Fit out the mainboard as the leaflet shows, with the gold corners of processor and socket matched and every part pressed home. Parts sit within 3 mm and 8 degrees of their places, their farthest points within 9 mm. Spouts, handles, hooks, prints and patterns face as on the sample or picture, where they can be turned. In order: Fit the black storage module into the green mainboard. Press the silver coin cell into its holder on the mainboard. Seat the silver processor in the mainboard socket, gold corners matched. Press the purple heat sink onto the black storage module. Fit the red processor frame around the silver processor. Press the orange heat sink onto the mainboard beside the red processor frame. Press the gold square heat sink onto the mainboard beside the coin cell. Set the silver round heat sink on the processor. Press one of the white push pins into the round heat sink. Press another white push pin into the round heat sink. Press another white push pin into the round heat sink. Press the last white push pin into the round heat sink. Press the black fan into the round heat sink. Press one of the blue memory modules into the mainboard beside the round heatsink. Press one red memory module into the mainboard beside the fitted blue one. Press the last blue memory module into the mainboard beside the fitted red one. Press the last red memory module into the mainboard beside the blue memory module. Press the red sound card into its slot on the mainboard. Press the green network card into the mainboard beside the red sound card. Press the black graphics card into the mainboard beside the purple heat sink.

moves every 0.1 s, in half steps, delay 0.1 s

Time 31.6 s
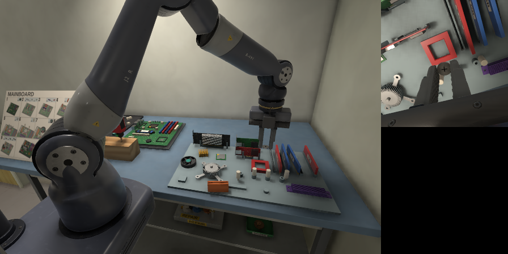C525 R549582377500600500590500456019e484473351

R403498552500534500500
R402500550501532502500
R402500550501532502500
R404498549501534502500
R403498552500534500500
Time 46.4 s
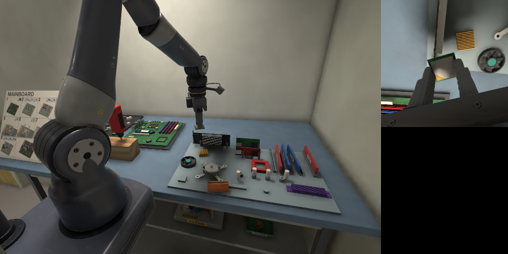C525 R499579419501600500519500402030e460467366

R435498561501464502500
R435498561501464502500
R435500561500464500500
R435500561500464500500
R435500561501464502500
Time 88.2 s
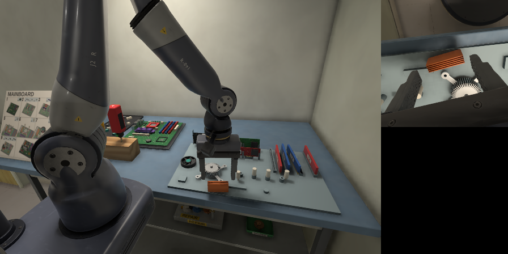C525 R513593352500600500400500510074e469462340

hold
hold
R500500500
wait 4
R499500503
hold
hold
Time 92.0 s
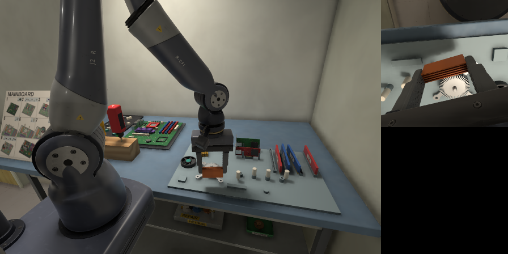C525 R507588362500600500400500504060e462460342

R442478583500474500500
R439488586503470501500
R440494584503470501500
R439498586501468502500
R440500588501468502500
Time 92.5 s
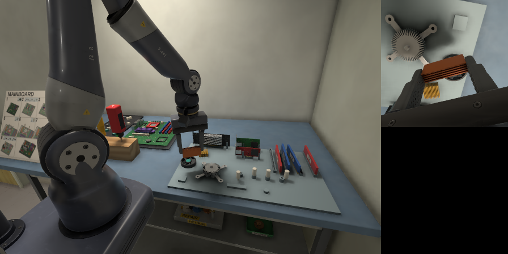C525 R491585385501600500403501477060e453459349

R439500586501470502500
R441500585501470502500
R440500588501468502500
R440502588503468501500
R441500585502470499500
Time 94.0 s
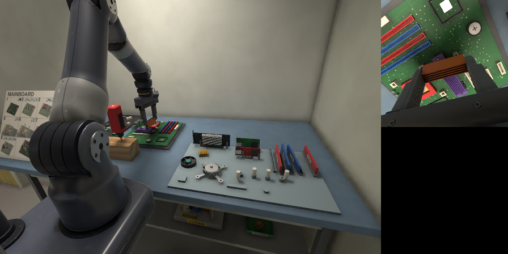C525 R441585457501600500456500410060e437477388

R442506583503472501500
R444512582502476499500
R447518576500482500500
R459528560501490502500
R471532540503496501500
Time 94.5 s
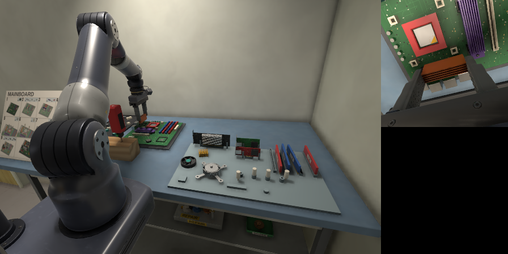C525 R427590478501600500474500403060e430492403

R487526518
R496518505
R502508499
R502502499
hold
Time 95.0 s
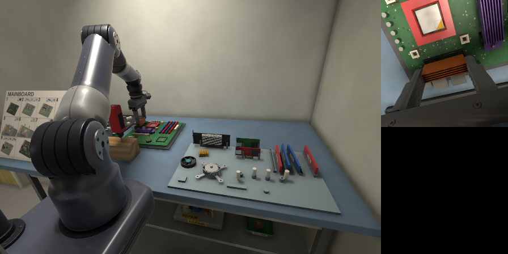C525 R425594481501600501475501403060e429496405

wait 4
R503498496
hold
R503496496
R501496497500498500500
R501498497
R501500497
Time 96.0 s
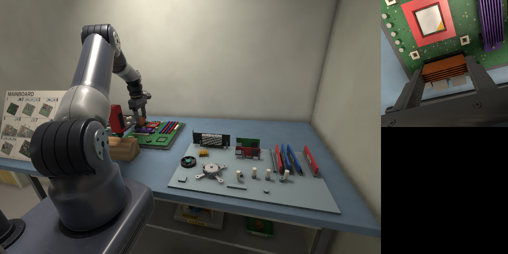C525 R425594481501600501475501403060e429496405

R501504497
R501510497
R501512497
R501510497
R501506497501500502500
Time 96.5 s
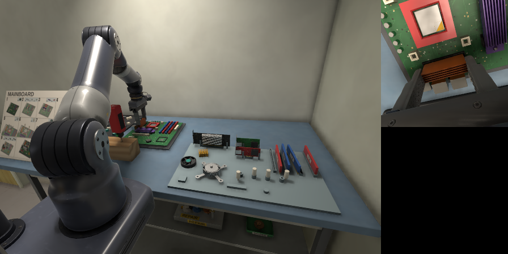C525 R425597481501600501475501403060e429497406

hold
hold
R501500497500500500510
R501500497500500500506
hold
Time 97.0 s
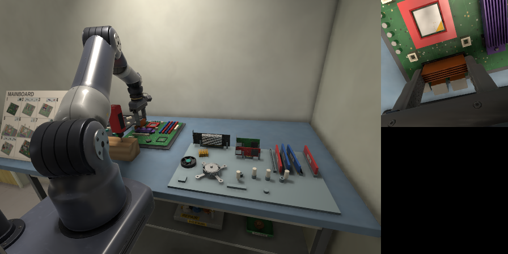C525 R425597481500600501475501403067e429497406

hold
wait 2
R502490499
R502480499
R501476497
R501478497
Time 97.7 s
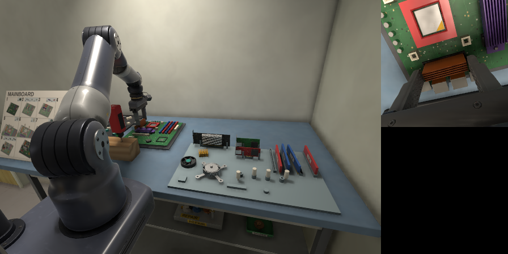C525 R425595481500600501475501403066e429496405

R501486497
hold
hold
R501498497500500500460
hold
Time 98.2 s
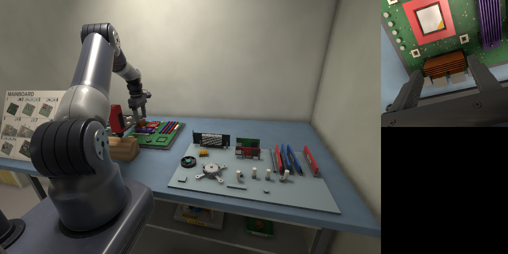C525 R425593481500600501475501403066e429495405

hold
hold
hold
hold
hold
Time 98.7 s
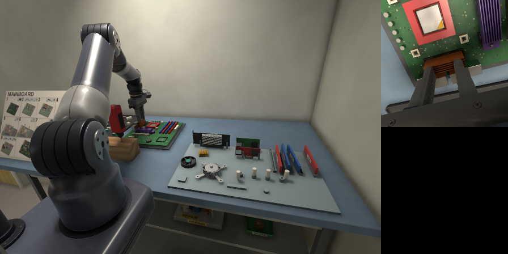C525 R425593481500600501475501403026e429495405

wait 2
R502504499
R500510500
R501514497499500498500
R501518497
R501526497
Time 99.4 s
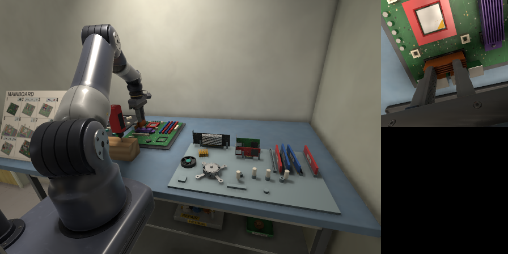C525 R425594481500600501475501403026e429496406

R500534496
R502542495
R502546495
R501546497
R501542497
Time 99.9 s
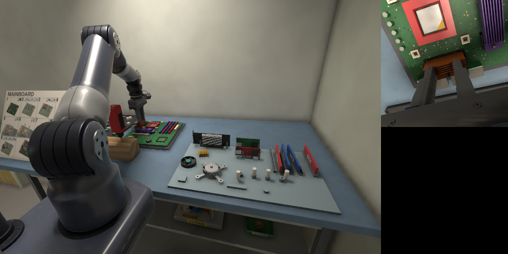C525 R425594481501600501475501403026e429497406

R501524497
R501508497
R501504497
R501502497
hold
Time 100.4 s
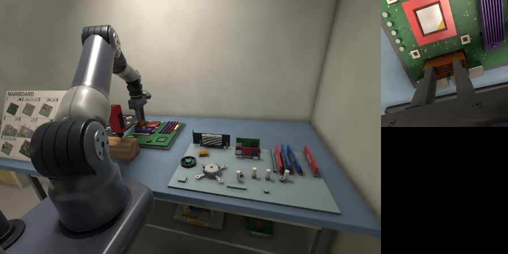C525 R425594481501600500475501403026e429497406

hold
R501488497
R501476497
R501480497
hold
R501498497
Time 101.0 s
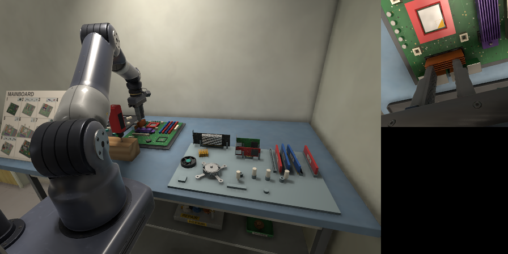C525 R425591481501600500475500403026e429495405

hold
R501496497500500500523
R503490496
R504480495
R511466487
R520454478
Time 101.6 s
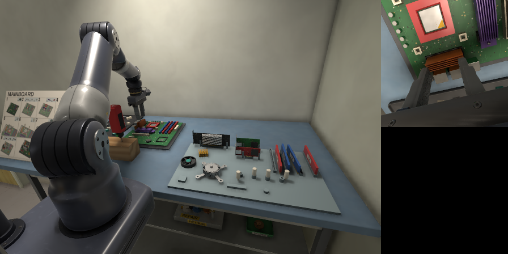C525 R425589481501600500475500403046e429494404

R538450462500498500500
R555456446500496500500
R569466434500494500500
R573478428500492500500
R574488427500492500500
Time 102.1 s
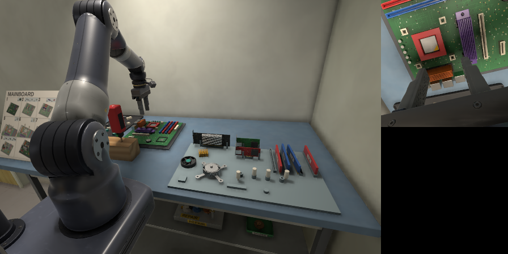C525 R439577468501600500479501402049e437478390

R574492427500494500500
R576496426500494500500
R574498427500494500500
R574498427500494500500
R574498427500494500500
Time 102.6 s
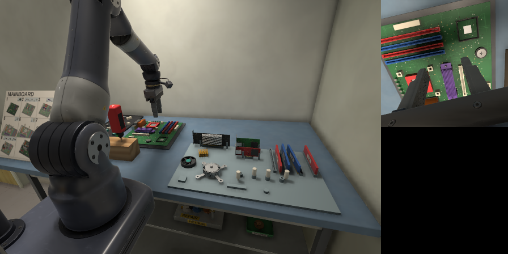C525 R459576448500600501485501401049e445469377

R575500424498494501500
R576500426497492499500
R574498427499492498500
R573500428500494500500
R574504427500494500500
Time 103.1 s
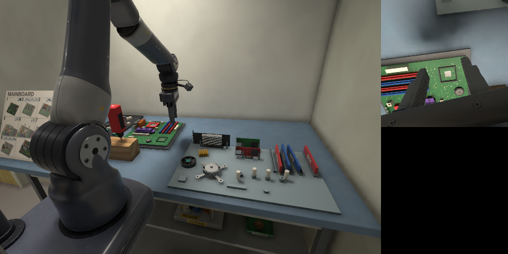C525 R479576428500600500492500400049e452465366

R574508427500494500500
R573518429499494498500
R571528433499494498500
R559546441500494500500
R547558452500496500500
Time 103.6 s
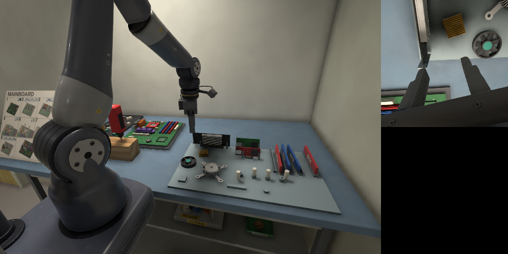C525 R499582409500600501498501400049e462465361

R529562469
R515556485
R504540495
R499522498
R497510499
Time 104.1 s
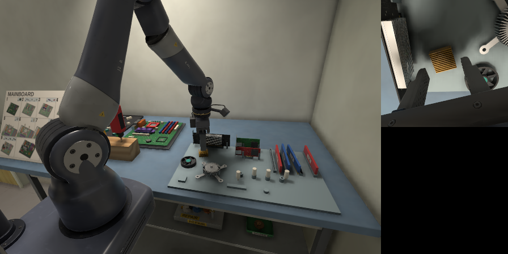C525 R505596403500600500499500400049e469470366

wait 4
R500500500
hold
R498500501
hold
hold
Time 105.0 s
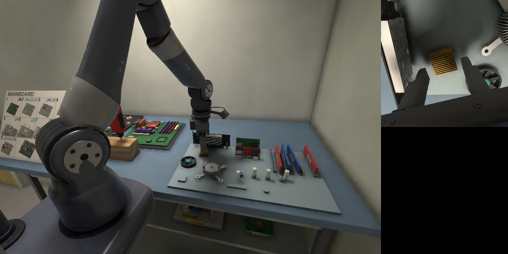C525 R505597404500600500499500400049e469471366

hold
R502506499
R503512501
R502520499499498498500
R500526500
R499522498
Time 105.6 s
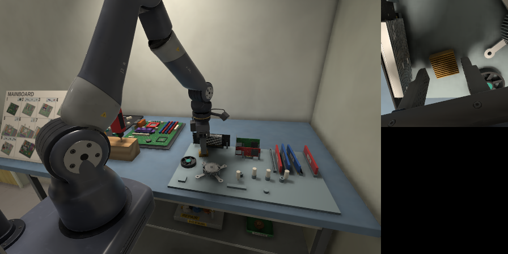C525 R505600404501600500500500400049e471473369

R499514498
R499506498
hold
hold
R500500500500500500460
